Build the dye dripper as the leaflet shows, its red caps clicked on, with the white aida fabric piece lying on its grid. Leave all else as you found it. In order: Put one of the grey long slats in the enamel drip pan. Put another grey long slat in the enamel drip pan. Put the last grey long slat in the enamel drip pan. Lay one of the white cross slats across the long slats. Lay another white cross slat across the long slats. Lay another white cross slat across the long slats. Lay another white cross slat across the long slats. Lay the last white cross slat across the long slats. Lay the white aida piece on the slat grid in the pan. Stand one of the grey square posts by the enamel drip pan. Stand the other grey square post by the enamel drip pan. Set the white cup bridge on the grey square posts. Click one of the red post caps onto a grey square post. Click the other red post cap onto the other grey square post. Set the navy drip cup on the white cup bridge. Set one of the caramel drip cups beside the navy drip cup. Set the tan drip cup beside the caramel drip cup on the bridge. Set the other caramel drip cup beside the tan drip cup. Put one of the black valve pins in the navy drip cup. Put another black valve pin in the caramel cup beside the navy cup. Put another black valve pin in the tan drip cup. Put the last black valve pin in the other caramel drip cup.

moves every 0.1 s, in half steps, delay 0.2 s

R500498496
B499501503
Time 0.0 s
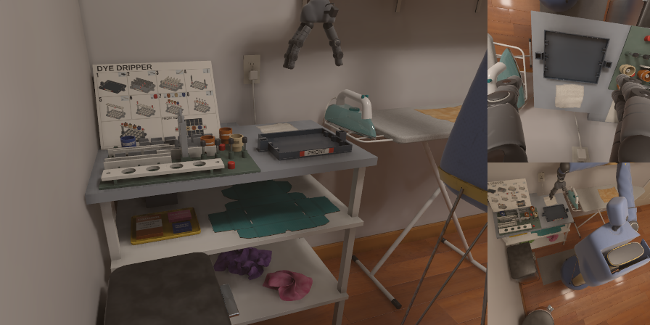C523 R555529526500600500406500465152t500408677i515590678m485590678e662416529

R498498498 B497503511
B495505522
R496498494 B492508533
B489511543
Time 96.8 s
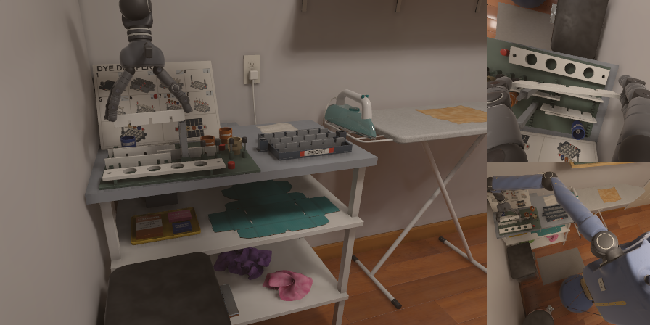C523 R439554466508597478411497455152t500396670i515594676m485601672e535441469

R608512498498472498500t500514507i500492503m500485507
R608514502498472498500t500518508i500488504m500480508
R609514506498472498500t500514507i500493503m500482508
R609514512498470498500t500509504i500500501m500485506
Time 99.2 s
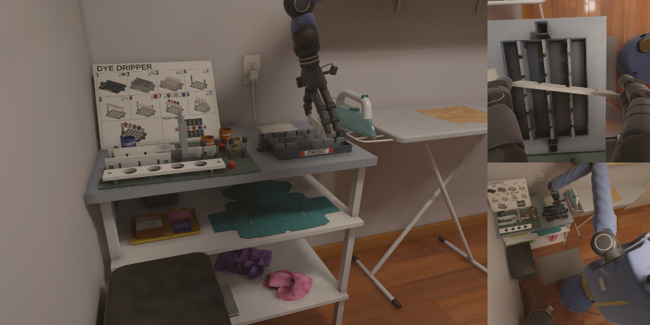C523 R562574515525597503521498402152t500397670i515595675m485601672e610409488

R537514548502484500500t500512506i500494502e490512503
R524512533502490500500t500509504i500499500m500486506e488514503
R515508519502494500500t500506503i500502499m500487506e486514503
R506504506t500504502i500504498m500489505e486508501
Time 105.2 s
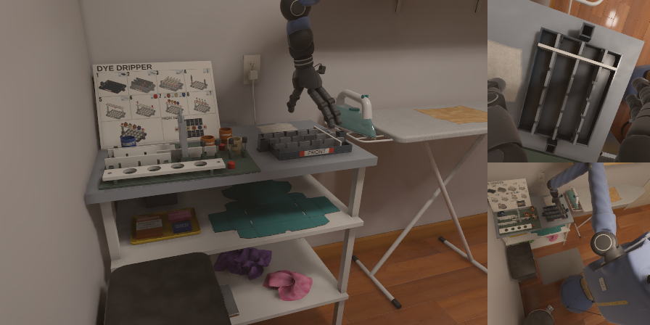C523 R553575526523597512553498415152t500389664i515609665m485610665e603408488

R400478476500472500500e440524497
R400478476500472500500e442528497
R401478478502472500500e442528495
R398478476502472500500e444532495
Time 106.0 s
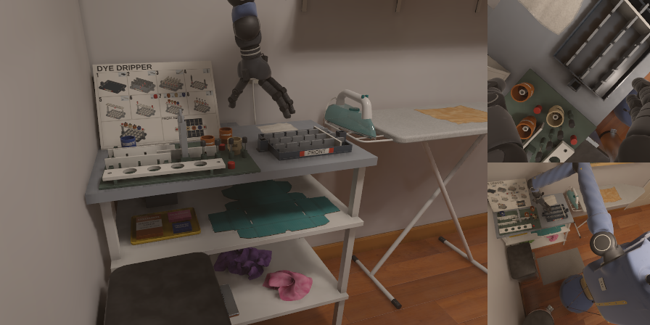C523 R509567517516597520584497445152t500389664i515609665m485610665e583416487

R403478478500472502500
R403478478500472500500
R402478476502472500500
R402478476502472502500
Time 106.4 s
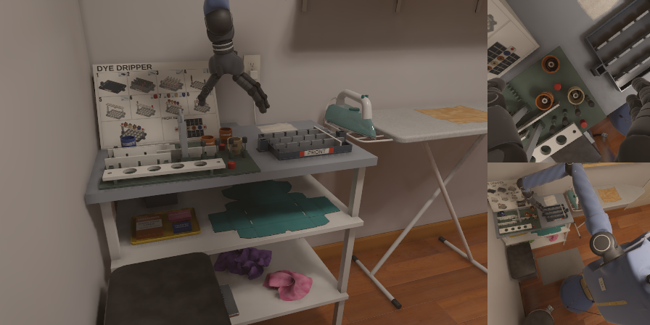C523 R487563513511597522593498464152t500389664i515609665m485610665e572421485

R403478478500472502500
R405476479500472502500
R403476478502472502500
R403478478502472502500
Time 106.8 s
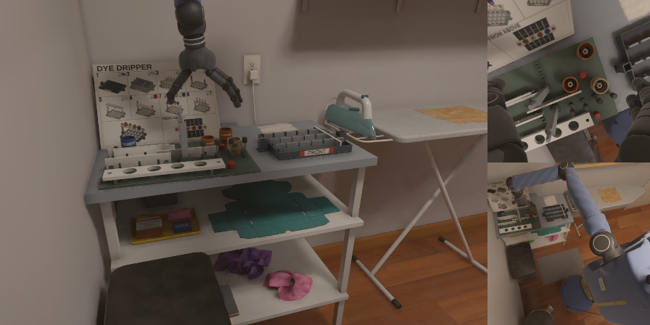C523 R464558508506597524599498485152t500389664i515609665m485610665e561428482

R403478478502472502500
R405478477502472502500
R403480478502472502500
R403488478502472502500e421540452
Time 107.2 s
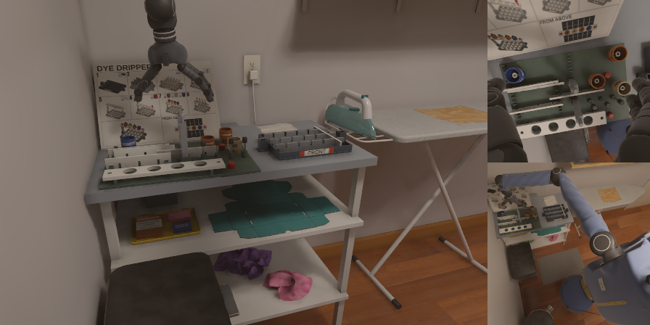C523 R442554504500597525600498507152t500389664i515609665m485610665e548437476

R411508479502474502500e417538447
R423540482502476502500
R445570485502484502500
R474586494502492502500
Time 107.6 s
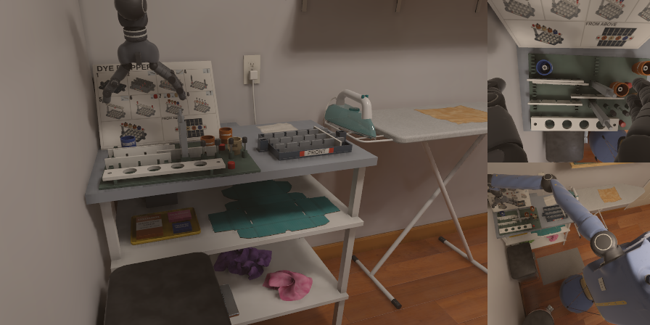C523 R421555500495597524596498527152t500389664i515609665m485610665e533444468

R490584497500496504500
R498572498500496504500
R500554500
R502538498
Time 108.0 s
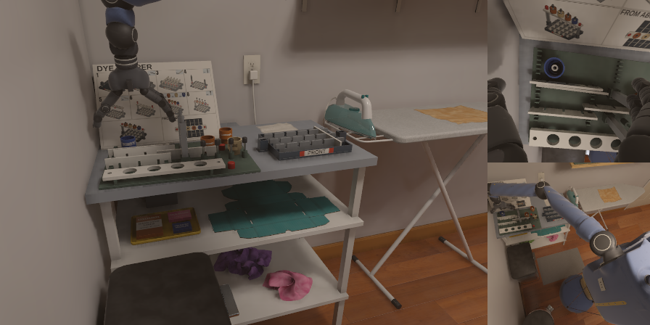C523 R415573499494597523594498533152t500389664i515609665m485610665e524453459

R504522498
R504508498
hold
hold
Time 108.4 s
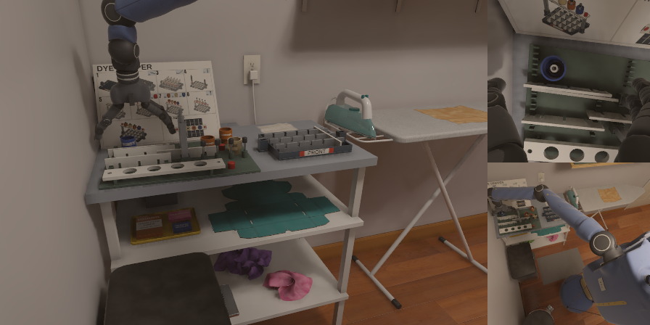C523 R414581499493597524594499533152t500389664i515609665m485610665e521458457

hold
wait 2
R508494498
hold
hold
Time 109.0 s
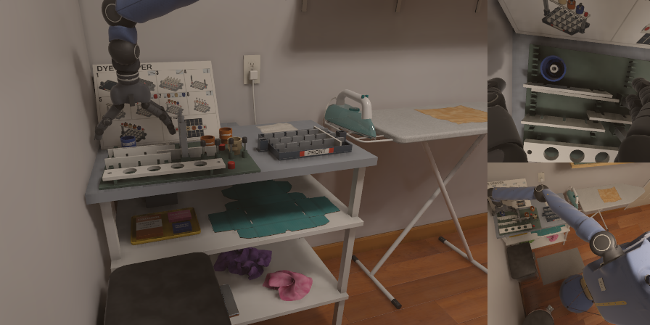C523 R414581499493597524594499533152t500389664i515609665m485610665e521458457

hold
R504498498
R504506498
R504514498
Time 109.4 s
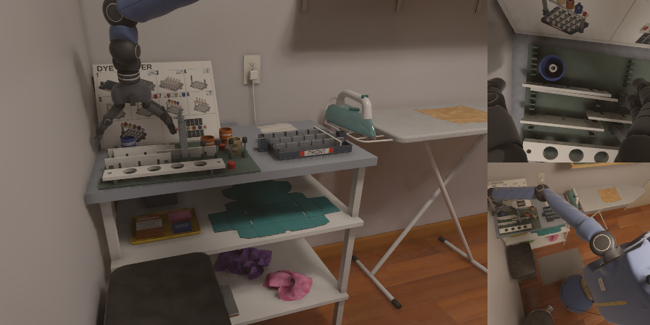C523 R415581499492597524594499533152t500389664i515609665m485610665e522458457

R504526498
R504532498502500498500
R504524496
R504510496
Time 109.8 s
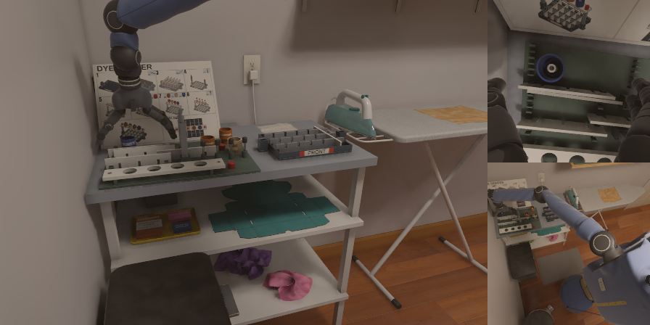C523 R415586499493597524594499533152t500389664i515609665m485610665e521460456

R504504496
R504504496
R506502494
R506498494
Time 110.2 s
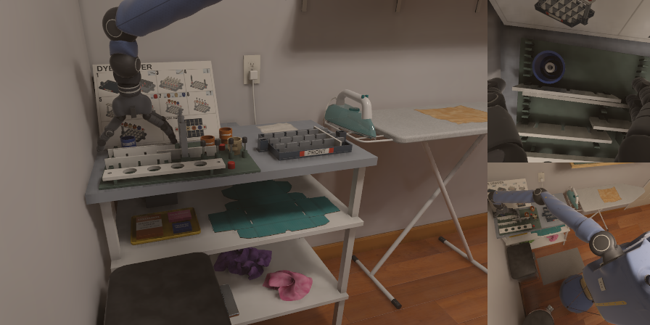C523 R415590498494597524594498533152t500389664i515609665m485610665e519462454

R506496494
R506496494
hold
hold
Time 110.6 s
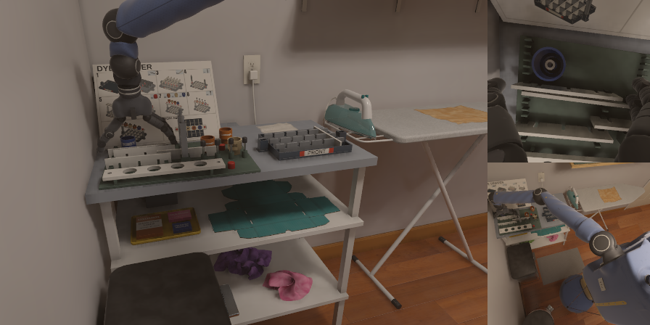C523 R415590497494597524594498533152t500389664i515609665m485610665e519463454

hold
hold
hold
hold
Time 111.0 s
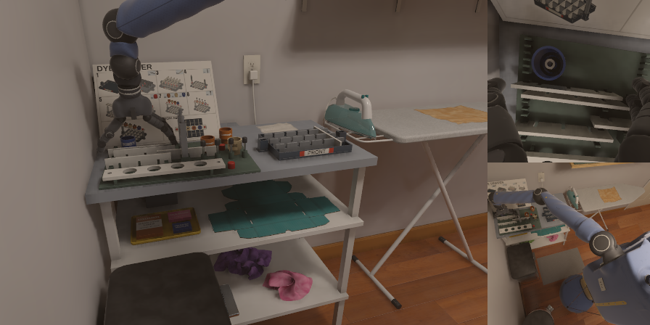C523 R415590497494597524594498533152t500389664i515609665m485610665e520463454

hold
hold
Rt500504503i500499501m500498502
Rt500513509i500491507m500489508
Ri500490508m500488509
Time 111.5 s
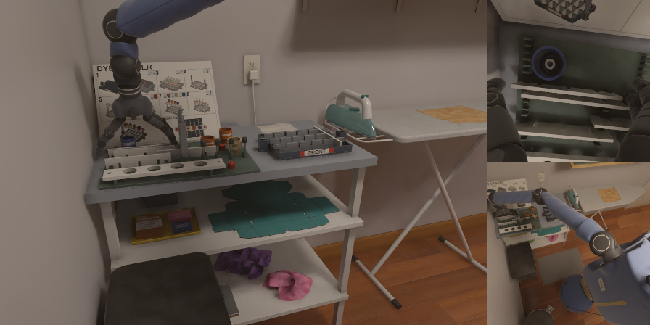C523 R415590497494597524594498533152t500389664i515609665m485610665e520463454

Rt500506504i500489508m500489507
Rt500499499i500495503m500500499
Rt500503501i500499500m500495502
Rt500513506i500494502m500489505
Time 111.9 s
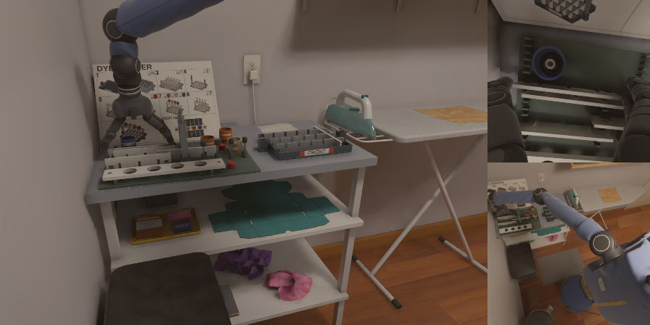C523 R415590497494597524594498533152t500397670i515601672m485604671e520463454

Rt500522510i500487505m500482509
Rt500525510i500484506m500478509
R506496498t500521509m500477510
Rt500517508i500494503
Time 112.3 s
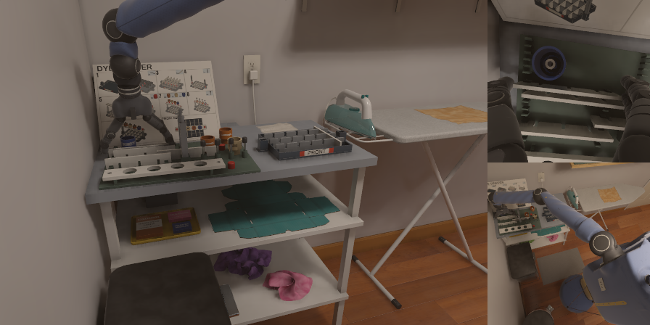C523 R415590497494597524594498533152t500400671i515593675m485604670e520463454

R504488498t500512506i500502501m500479510
R504476498t500508504i500506499m500482509
R504460498t500505502i500508497m500484508
R506442498t500503501i500508496m500486507
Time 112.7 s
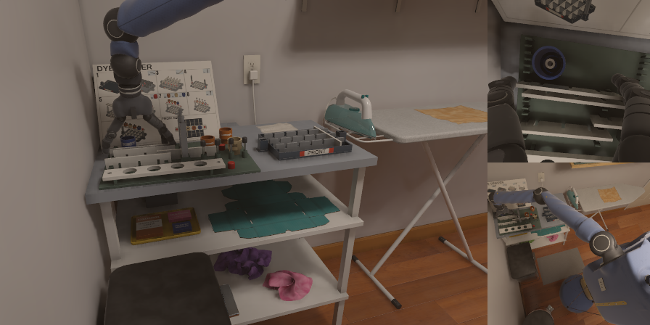C523 R415589497493597524594498533152t500402673i515583680m485605670e520462455

R508420500t500503501i500507497m500488506
R510404499498502500500i500505498m500489505
R514396501i500504499m500491505
R516392501500504500500i500502499
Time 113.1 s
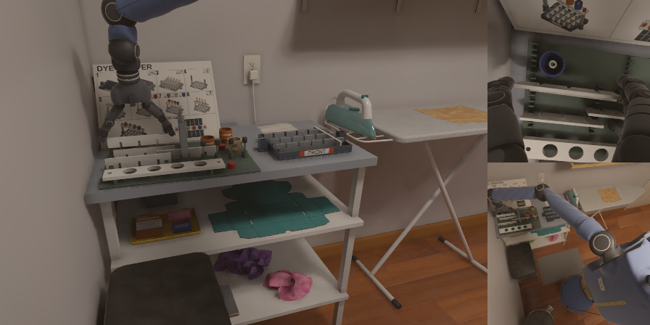C523 R415578497493597525594498533152t500398671i515592676m485603671e524456459

R524392501500508498500t500509505i500498501m500489506
R536398504500512498500t500512506i500494502m500486506
R561422511500518498500t500513506m500485506
R585452517498526498500t500510505i500497501m500486506
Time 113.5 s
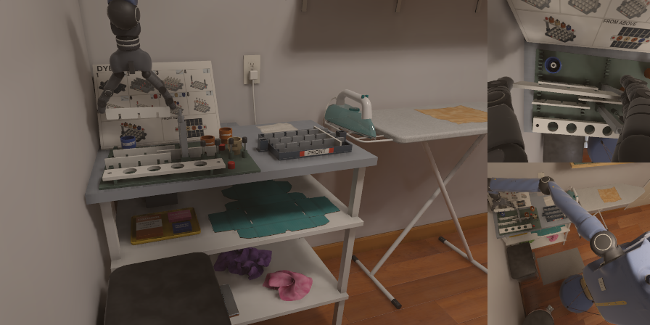C523 R419556497493597525595499530152t500398671i515595675m485603672e530446466

R601478520498530498500t500507504i500501500m500488506
R607492520500532498500t500505503i500503499m500488506
R609498522500532498500t500504502i500504498m500489505
R609500522498532498500m500490505
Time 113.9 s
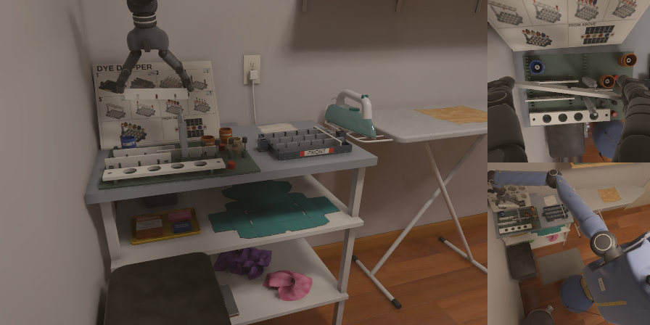C523 R435545501498597525599499514152t500399672i515591677m485604671e544438474

R607504520498532498500i500503499m500491504e554476525
R607512520498532498500t500507503i500501500m500490504e553482521
R605520520498532500500t500510505i500497502m500488506
R605526522498532498500t500512505i500495502m500486506
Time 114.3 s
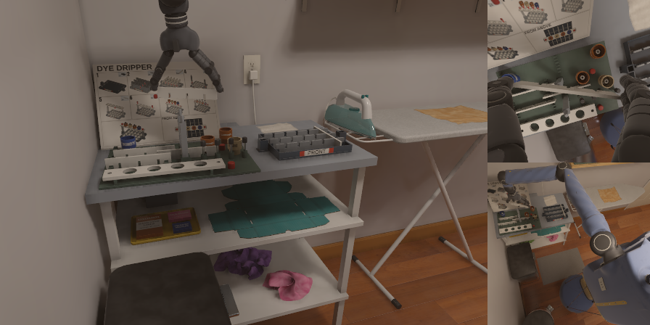C523 R458546505504597525599498490152t500398671i515595675m485603672e559430481

R605528522500532498500t500514507i500493503m500484508
R603526520500530500500t500512506i500496502
R603526520498530500500t500508504i500500499m500486507
R605526520498530498500t500505502i500503498m500487506e539484508
